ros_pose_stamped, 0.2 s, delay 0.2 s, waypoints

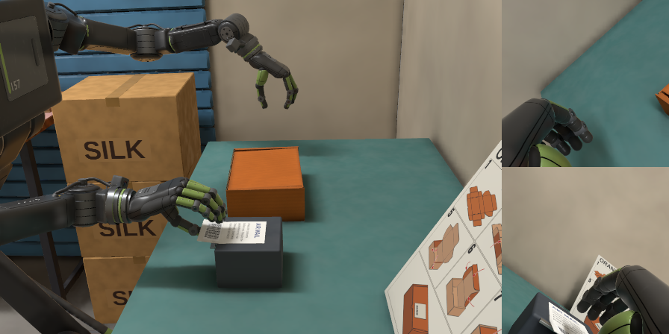R 496 -195 874, 77 2 -63, 63 3 77, 35, tips 15 22 125, 21 72 125, 4 72 125, -12 72 122, -28 75 109. L 580 348 936, 1 -1 -100, -100 9 -1, 43, tips 15 -18 124, 21 -76 126, 4 -76 125, -12 -77 122, -27 -78 109. Base. Camera 667 -978 1297, -11 92 -38, 99 10 -5
right_pose: {position: {x: 0.4958, y: -0.1954, z: 0.8737}, orientation: {x: 0.628, y: 0.650, z: 0.305, w: 0.300}}
right_gripper: {position: 0.0348}
right_thumb: {thumb_x: 0.0151, thumb_y: 0.0221, thumb_z: 0.1247}
right_index: {index_x: 0.0212, index_y: 0.0720, index_z: 0.1255}
right_middle: {middle_x: 0.0041, middle_y: 0.0718, middle_z: 0.1253}
right_ring: {ring_x: -0.0124, ring_y: 0.0721, ring_z: 0.1219}
right_little: {little_x: -0.0277, little_y: 0.0750, little_z: 0.1092}
left_pose: {position: {x: 0.5801, y: 0.3480, z: 0.9357}, orientation: {x: -0.676, y: 0.737, z: -0.006, w: 0.000}}
left_gripper: {position: 0.0432}
left_thumb: {thumb_x: 0.0149, thumb_y: -0.0177, thumb_z: 0.1245}
left_index: {index_x: 0.0211, index_y: -0.0760, index_z: 0.1256}
left_middle: {middle_x: 0.0038, middle_y: -0.0758, middle_z: 0.1254}
left_ring: {ring_x: -0.0124, ring_y: -0.0770, ring_z: 0.1219}
left_little: {little_x: -0.0271, little_y: -0.0784, little_z: 0.1091}
base: {forward: 0.0000, left: 0.0000, turn_left: 0.000}

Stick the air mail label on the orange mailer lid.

right_pose: {position: {x: 0.4983, y: -0.1951, z: 0.8806}, orientation: {x: 0.632, y: 0.648, z: 0.304, w: 0.296}}
right_gripper: {position: 0.0345}
right_thumb: {thumb_x: 0.0152, thumb_y: 0.0219, thumb_z: 0.1248}
right_index: {index_x: 0.0208, index_y: 0.0715, index_z: 0.1253}
right_middle: {middle_x: 0.0041, middle_y: 0.0722, middle_z: 0.1257}
right_little: {little_x: -0.0277, little_y: 0.0748, little_z: 0.1092}
left_pose: {position: {x: 0.5792, y: 0.3489, z: 0.9349}, orientation: {x: -0.676, y: 0.737, z: -0.006, w: 0.000}}
left_gripper: {position: 0.0435}
left_thumb: {thumb_x: 0.0147, thumb_y: -0.0179, thumb_z: 0.1247}
left_index: {index_x: 0.0211, index_y: -0.0764, index_z: 0.1256}
left_middle: {middle_x: 0.0038, middle_y: -0.0754, middle_z: 0.1249}
left_ring: {ring_x: -0.0124, ring_y: -0.0769, ring_z: 0.1219}
left_little: {little_x: -0.0272, little_y: -0.0785, little_z: 0.1091}
base: {forward: 0.0003, left: 0.0001, turn_left: 0.000}
